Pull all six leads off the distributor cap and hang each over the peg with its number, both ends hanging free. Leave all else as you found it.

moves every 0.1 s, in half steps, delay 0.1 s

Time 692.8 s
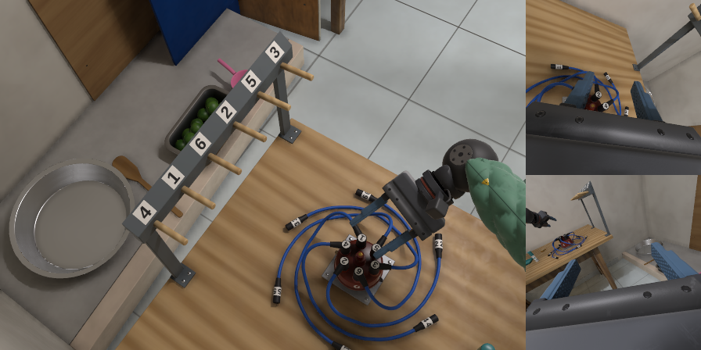C564 R613754515413507452453510588110e771810537 L519748333422547459442469575058e617682250

L490504501516468488493
L490504501516468488500
L492506500516468485494
L493508501516468485500
L493508501516468488494
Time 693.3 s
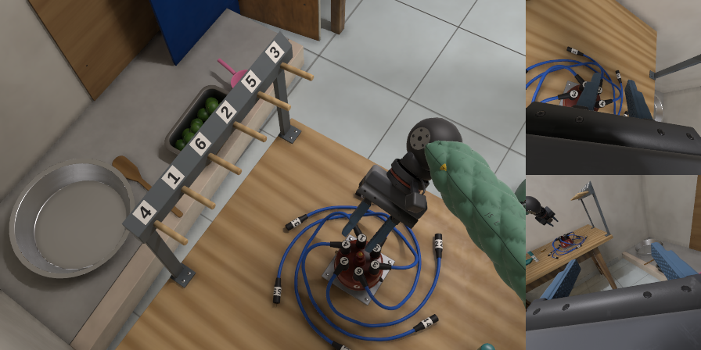C564 R613754515413507452453510588110e771810537 L516750333444563446419469549039e605688255

L494510500516468488500
L494510500516468488496
L497512500517468486500
L500514497517470486500
L503514497515470486500
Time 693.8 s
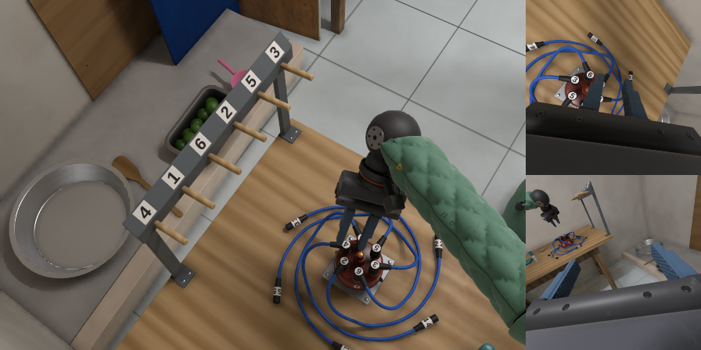C564 R613754515413507452453510588110e772810537 L514754333470577444405475517029e598691259

L507516496515468486500
L510516496516468488500
L511516498517468486500e487512507
L511516498517468486500
L511518498516468488500
